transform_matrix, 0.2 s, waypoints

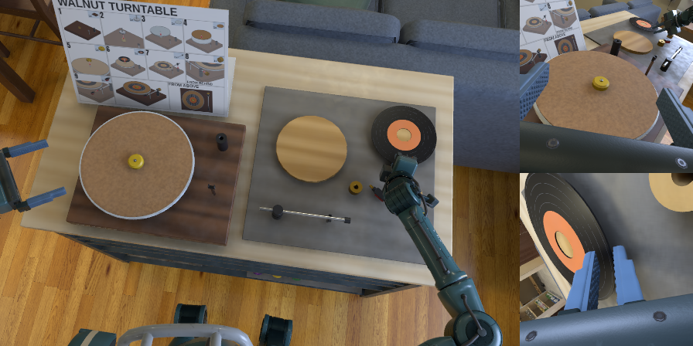R 638 -384 29, 70 -12 -71, -70 12 -71, 16. L 440 398 236, 55 -80 -24, -82 -57 0, 108. Base. Camera 195 -79 1137, 31 4 -95, 14 -99 0
right matrix: -0.168 -0.698 0.696 0.638 -0.986 0.118 -0.119 -0.384 0.001 -0.706 -0.708 0.029; gripper: 0.016
left matrix: 0.136 -0.821 0.554 0.440 -0.196 -0.571 -0.798 0.398 0.971 0.000 -0.239 0.236; gripper: 0.108
base: 0.000 0.000 0.000

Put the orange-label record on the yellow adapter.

right matrix: -0.167 -0.698 0.697 0.640 -0.986 0.117 -0.119 -0.383 0.001 -0.707 -0.708 0.028; gripper: 0.013
left matrix: 0.137 -0.821 0.554 0.440 -0.196 -0.570 -0.798 0.398 0.971 0.001 -0.239 0.236
